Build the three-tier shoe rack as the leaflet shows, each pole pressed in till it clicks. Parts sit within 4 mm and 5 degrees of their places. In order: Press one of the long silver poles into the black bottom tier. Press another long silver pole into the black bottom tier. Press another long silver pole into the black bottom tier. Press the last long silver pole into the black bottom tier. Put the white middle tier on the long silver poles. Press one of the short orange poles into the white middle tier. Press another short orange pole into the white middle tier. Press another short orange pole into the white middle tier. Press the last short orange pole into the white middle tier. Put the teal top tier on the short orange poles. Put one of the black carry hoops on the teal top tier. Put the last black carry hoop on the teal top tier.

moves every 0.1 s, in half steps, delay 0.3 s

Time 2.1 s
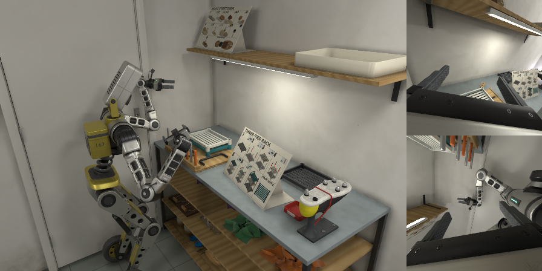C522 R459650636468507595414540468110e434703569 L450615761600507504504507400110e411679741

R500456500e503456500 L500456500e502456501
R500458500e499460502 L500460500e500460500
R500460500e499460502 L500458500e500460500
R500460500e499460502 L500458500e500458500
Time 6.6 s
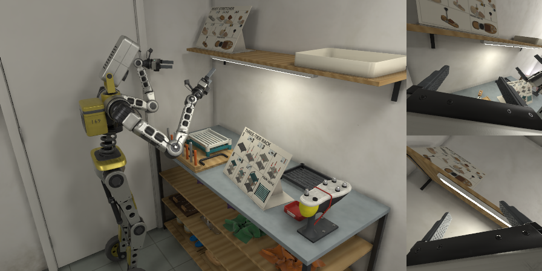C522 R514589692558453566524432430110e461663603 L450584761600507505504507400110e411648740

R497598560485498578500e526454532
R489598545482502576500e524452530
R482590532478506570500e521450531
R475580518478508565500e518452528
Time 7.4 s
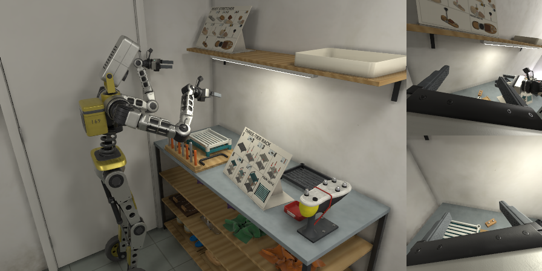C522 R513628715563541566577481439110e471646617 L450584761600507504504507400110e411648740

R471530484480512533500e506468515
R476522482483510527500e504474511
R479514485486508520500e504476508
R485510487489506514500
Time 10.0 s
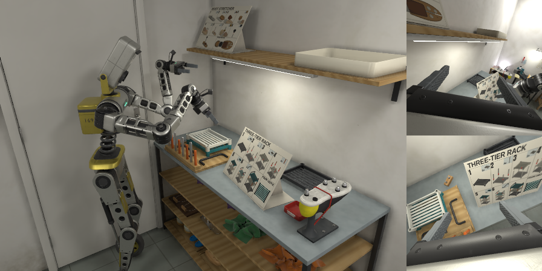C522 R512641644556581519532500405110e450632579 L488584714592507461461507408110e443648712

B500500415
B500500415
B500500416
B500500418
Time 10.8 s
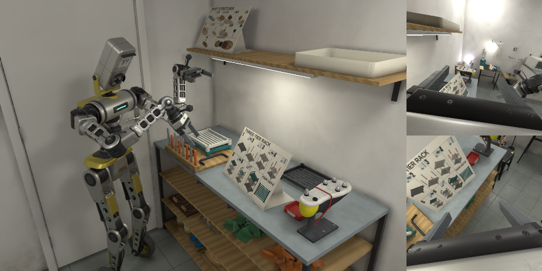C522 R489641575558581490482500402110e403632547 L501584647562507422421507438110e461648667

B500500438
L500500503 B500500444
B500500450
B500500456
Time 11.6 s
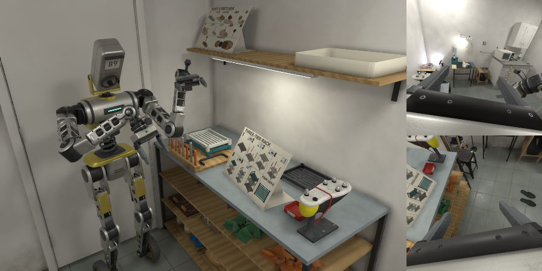C522 R452641536550581469448500415110e362632541 L489584599530507405405507471110e459648632

R502500501 L502500504 B500500493
B502500499
L502500501 B508500500
B515500500
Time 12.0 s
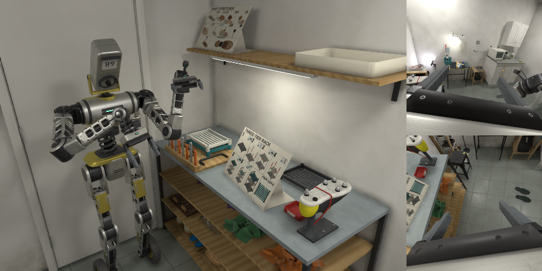C522 R444641530548581466443500418110e354632541 L485584590523507403403507478110e458648625

B522500500
B528500500
B534500500
B539500500
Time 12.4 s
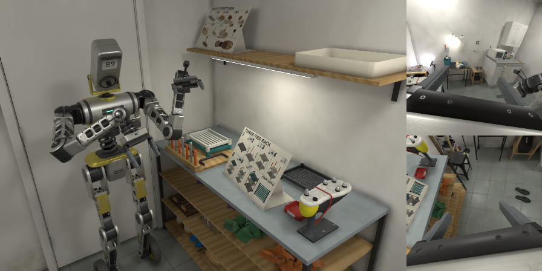C522 R445641528548581466443500418110e356632539 L487584588523507403403507478110e460648623

B545500500
B550500500
B555500500
B560500500
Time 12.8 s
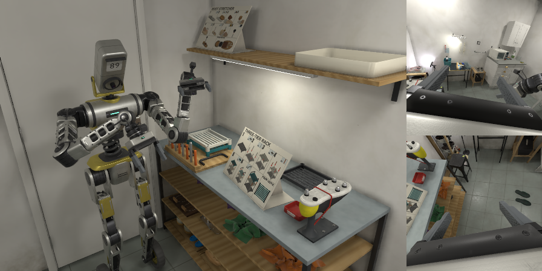C522 R454641517548581466443500418110e365632528 L496584577523507403403507478110e468648612

B564500500
L501502498 B566500500
B569500499
B571500499
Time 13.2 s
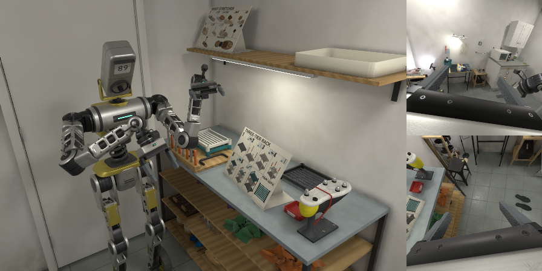C522 R468641499548581466443500418110e379632510 L510584559523507403403507478110e483648594

B573500500
B574500500
B575500500
B574500500
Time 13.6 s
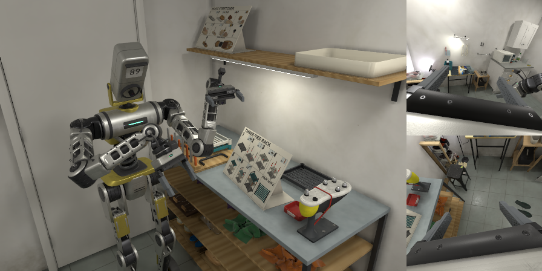C522 R489641472548581466442500418110e402632481 L531584533522507403403507478110e506648565

B573500500
B572500500
B570500500
B568500500
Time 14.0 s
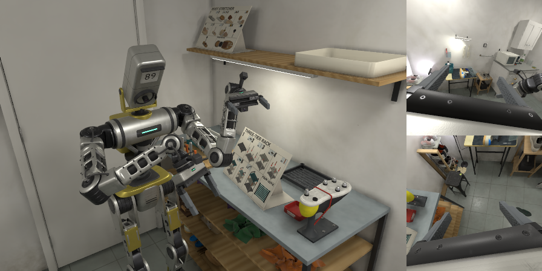C522 R506641450548581466442500418110e417632462 L548584511522507403403507478110e521648546

B565500500
B561500500
B556500500
B551500500
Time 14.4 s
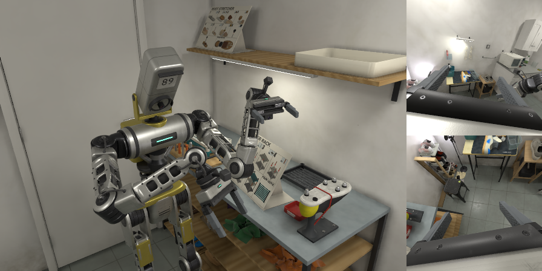C522 R525641427548581466442500418110e436632438 L567584487522507403403507478110e540648522

B547500500
B542500500
B536500500
B529500500
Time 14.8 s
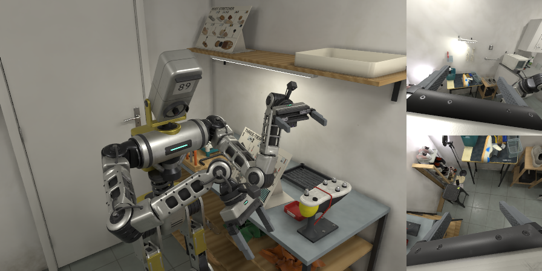C522 R541641408548581466442500418110e451632419 L582584468522507403403507478110e555648503

B523500500
B517500500
B510500500
hold
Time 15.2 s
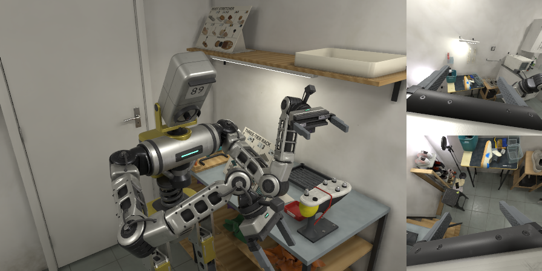C522 R550642395548581466442500418110e461632407 L592584455522507403403507478110e565648490

B501500502
B500500507
B500500512
B500500516
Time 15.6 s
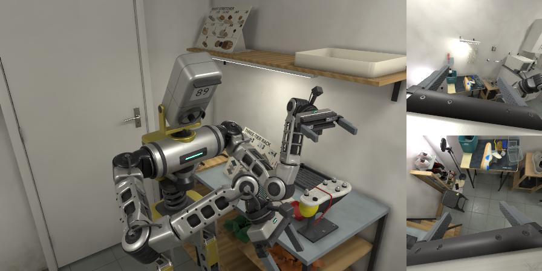C522 R553641391548581466442500418110e464632403 L595584452522507403403507478110e568648487

B501500521
R502500501 B500500525
L502500501 B500500530
B500500534
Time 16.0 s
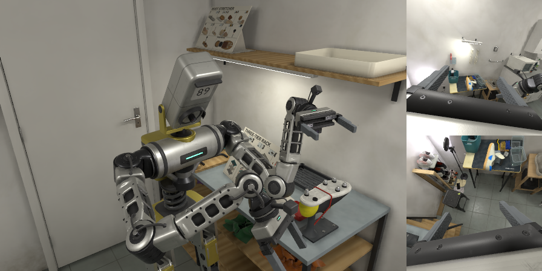C522 R558641395549581468446500416110e470632402 L597584457526507404404507474110e569648491

B500500539
B500500543
B500500547
R502500501 L502500501 B500500550
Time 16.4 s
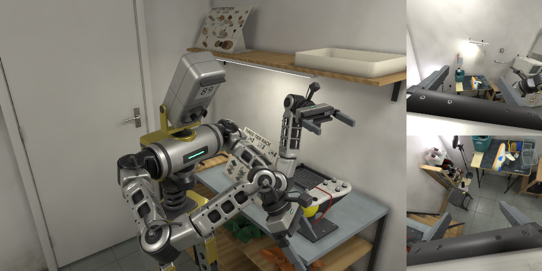C522 R568641402552581472452500412110e478632402 L602584467534507406406507467110e571648498

B500500554
B500500558
B500500562
B500500565
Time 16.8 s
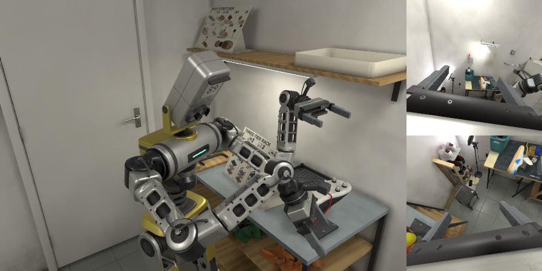C522 R583641415555581479465500406110e493632404 L608584485546507412411507454110e572648511

B500500568
B500500571
L499500502 B500500573
B500500576
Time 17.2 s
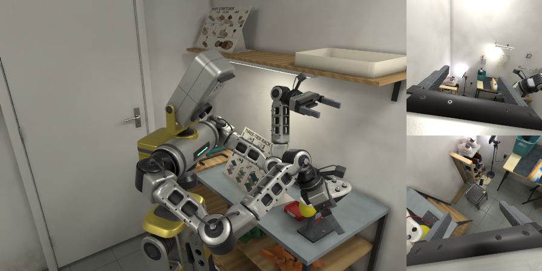C522 R601641440558581491485500401110e519632411 L611584513563507423423507437110e571648534

B500500579
B500500581
R500500503 B500500582
B500500584
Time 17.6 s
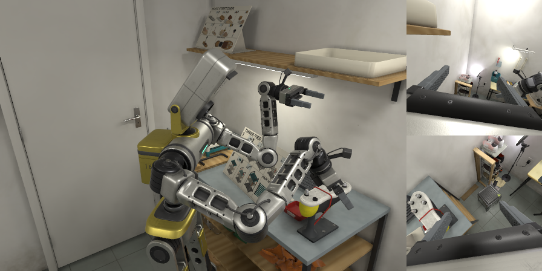C522 R614641465559581502504500400110e536632420 L609584539577507437436507423110e567648550

B500500585
B500500587
B500500588
B500500588
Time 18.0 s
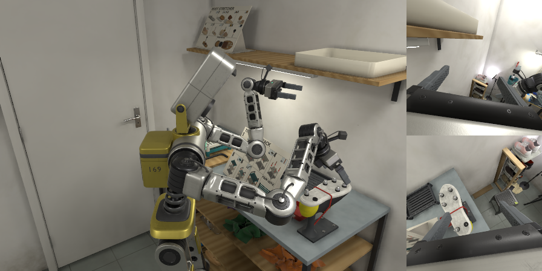C522 R622642506556581519531500405110e562632443 L598584575591507460460507409110e552648576

B500500588
L500500500 B500500589
B500500589
B500500588
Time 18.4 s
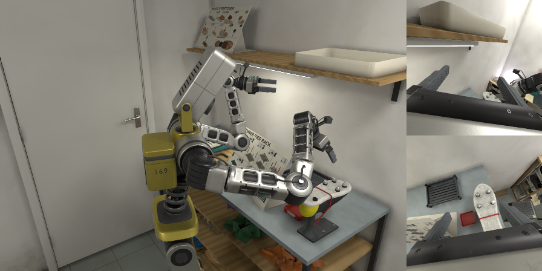C522 R621642539550581531552500415110e575632462 L582584601598507482481507402110e539648590

B500500588
B500500587
B500500586
B500500585
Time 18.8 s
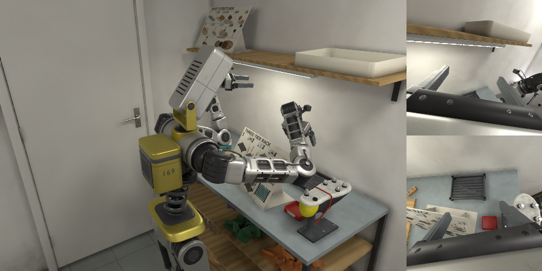C522 R610642577540581543573500431110e586632490 L556584626599507508508507401110e518648604

B500500583
B500500581
B500500579
B500500578
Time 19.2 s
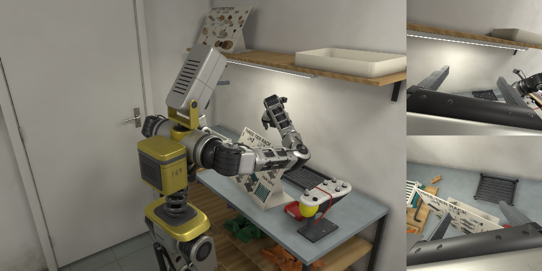C522 R590642609528581552588500452110e589632519 L525584643594507533533507406110e494648612

B500500575
B500500572
R501498498 B500500569
B500500566
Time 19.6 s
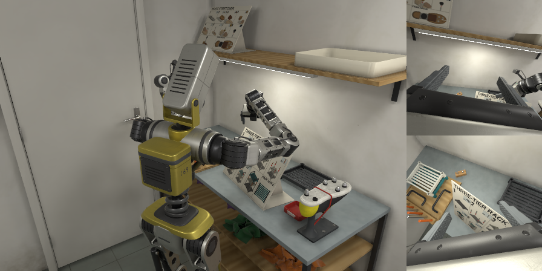C522 R561642636513581557597500477110e583632552 L490584652582507557557507418110e465648614

B500500563
B500500560
B500500557
L502500501 B500500553
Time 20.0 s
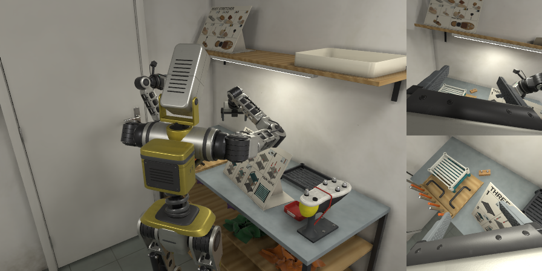C522 R539641650503581559600500495110e576632568 L465584652570507571570507429110e451648611

B500500548
B500500544
R503502500 B500500540
B500500536
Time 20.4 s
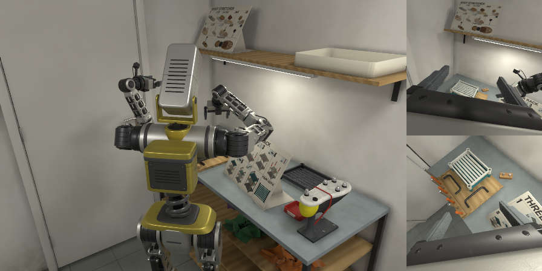C522 R512641659492581558599500514110e564632588 L440584648556507583582507444110e432648604

L503500500 B500500532
B500500528
B500500523
B500500518
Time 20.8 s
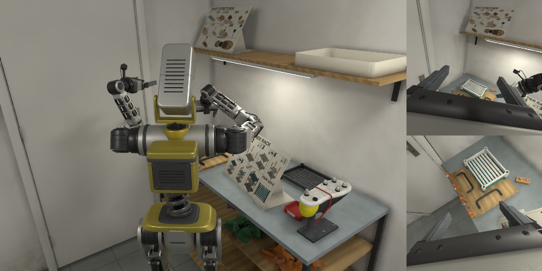C522 R498642662486581557597500524110e557632595 L426584644547507588588507453110e424648600

R503498500 L502500501 B500500514
B500500509
B500500504
hold
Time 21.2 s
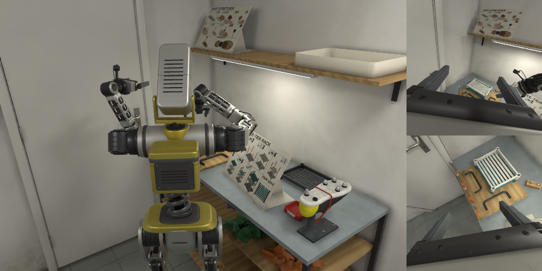C522 R486642664482581556595500531110e551632601 L417584640540507591591507460110e418648595

hold
R499520502500500500460
R496544505500500500460
R494570508500500500460
R492586509500500500471
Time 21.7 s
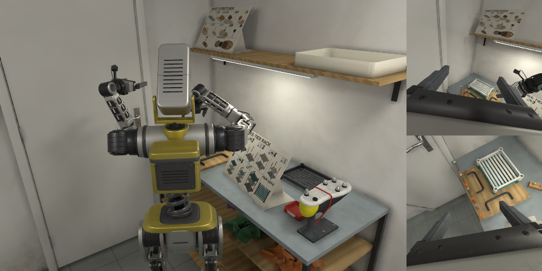C522 R485641664481581556595500532110e550632602 L416584639539507592592507461110e417648595

R491598511
R491602511
R490602512
R490594512500498500500
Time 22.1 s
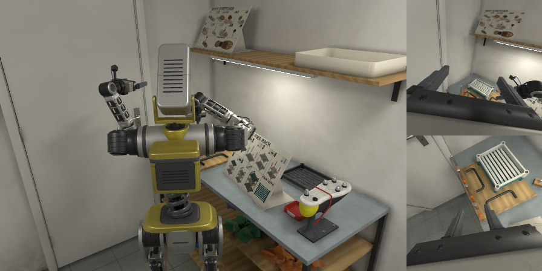C522 R484655665481581556595500533042e551639600 L416584639539507592592507461110e417648595

R491574514
R493552512e493514496
R495528509
R499510504
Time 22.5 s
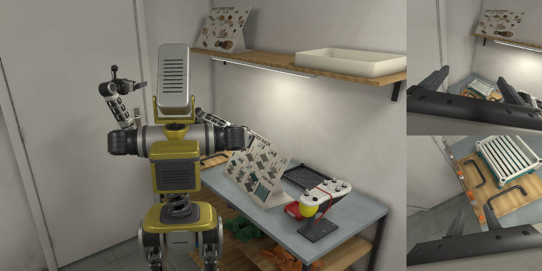C522 R482676668481581555594500533042e549648597 L416584639539507592592507461110e417648595

R499502502
hold
hold
hold
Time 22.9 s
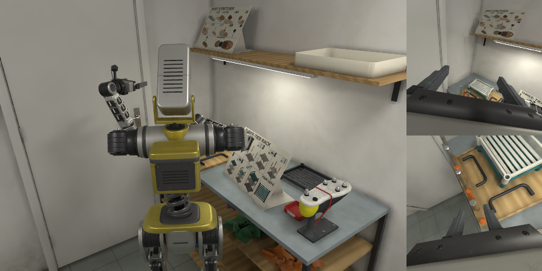C522 R481683670481581555594500533042e548651596 L416584639539507592592507461110e417648595

R497516510
R494532523
R492546532
R490550534
R490546531
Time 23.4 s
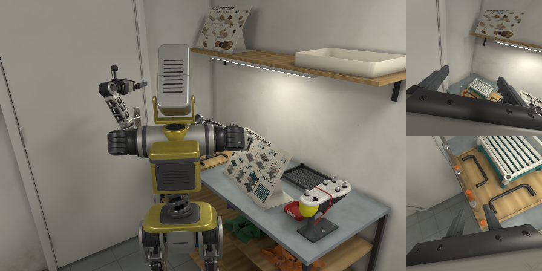C522 R480687672481581555594500533042e546651597 L416584639539507592592507461110e417648595

R492536525
R496520515
hold
hold
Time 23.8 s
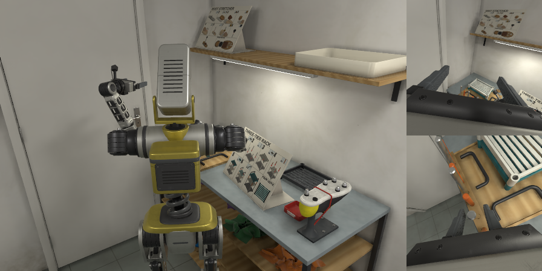C522 R478695678481581555594500533042e541653597 L416584639539507592592507461110e417648595

R500498500500500500460
R500500500500500500460
R500500500500500500460
R500500500500500500485
hold
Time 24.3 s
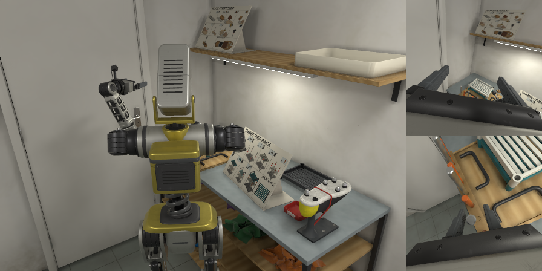C522 R478697679481581555594500533027e539653597 L416584639539507592592507461110e417648595

R500500500
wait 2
R500478500
R500456500
R506442502
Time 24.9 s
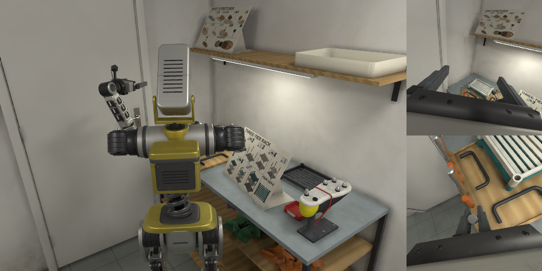C522 R478697679481581555594500533015e539653597 L416584639539507592592507461110e417648595

R519442502500502500500
R546446510500504500500
R572454513500506500500e551476498
R594462518500510500500
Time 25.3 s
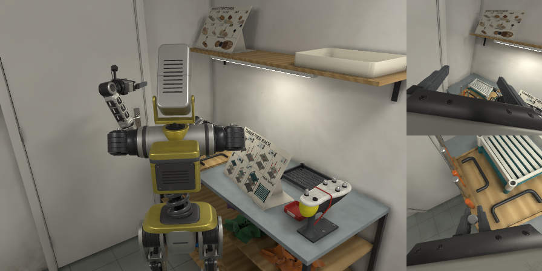C522 R479686680481581556594500533015e541649599 L416584639539507592592507461110e417648595

R604466518500514500500
R607470518500518500500
R607470518500520500500
R607470518500522500500
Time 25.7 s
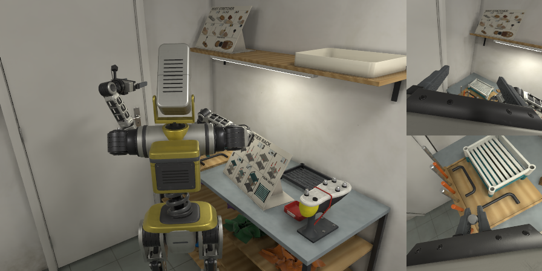C522 R498678683485581557597500526015e552645597 L416584639539507592592507461110e417648595

R610470518500522500500
R608470517500522500500e541476487
R608472514500522500500
R610474511501524498500
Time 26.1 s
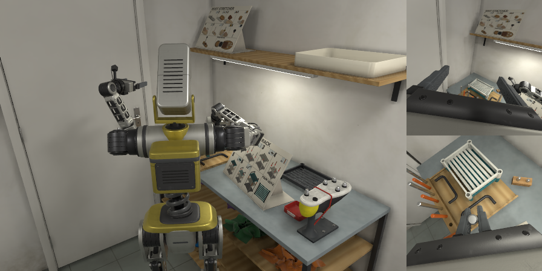C522 R521671686493581558599500511015e562642594 L416584639539507592592507461110e417648595

R611476506501524498500
R612478499498522499500
R612480493500522500500
R611484488500522500500
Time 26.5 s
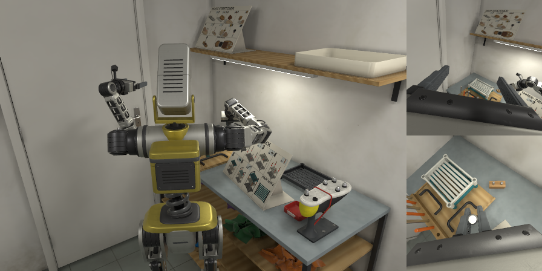C522 R541666688502581559600500496015e568639592 L416584639539507592592507461110e417648595

R612488481500522500500
R611490475500522500500e541486469
R609492471500524500500
R607496464500524500500
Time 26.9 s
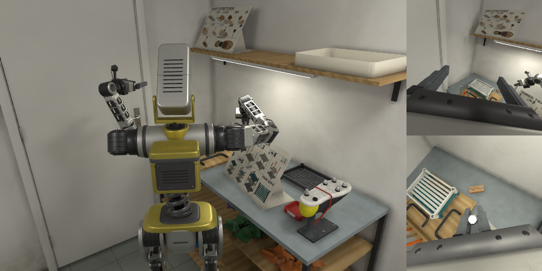C522 R568662686513581558598500478015e577636586 L416584639539507592592507461110e417648595

R604502459500522500500
R602506452500522500500
R600508448498522499500
R598512444498522499500
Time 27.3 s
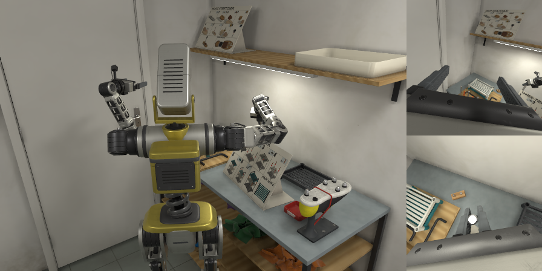C522 R591661678522581555592500462015e586634579 L416584639539507592592507461110e417648595

R594516440500522500500
R592518436500522500500
R590520434500522500500
R587520432500522500500
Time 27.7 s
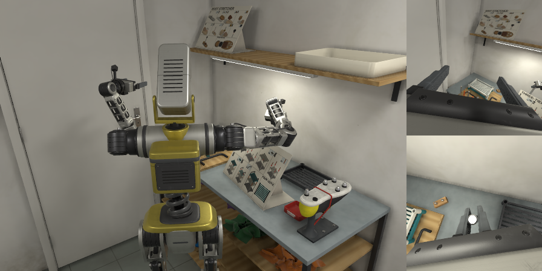C522 R612664666531581550585500447015e593633568 L416584639539507592592507461110e417648595

R586522431500524500500
R587522429500524500500
R585524428500522500500
R585522428500522500500
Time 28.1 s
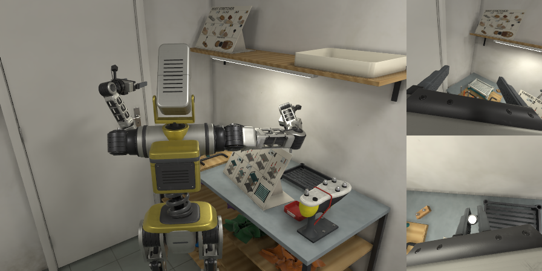C522 R629667654538581545576500436015e598632559 L416584639539507592592507461110e417648595

R585522428500522500500
R585522428500522500500
R584522429500522500500
R584520429500522500500
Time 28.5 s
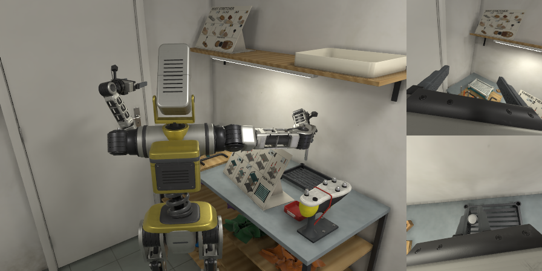C522 R647672638545581538565501424015e602628549 L416584639539507592592507461110e417648595

R587520429497520500500
R586524431497516500500
R581528437500512500500
R565532450
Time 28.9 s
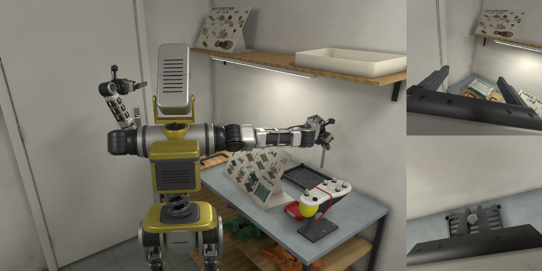C522 R665677623550581531551501414015e603624543 L416584639539507592592507461110e417648595

R546534466
R524526483
R507516495498502499500
R498508499
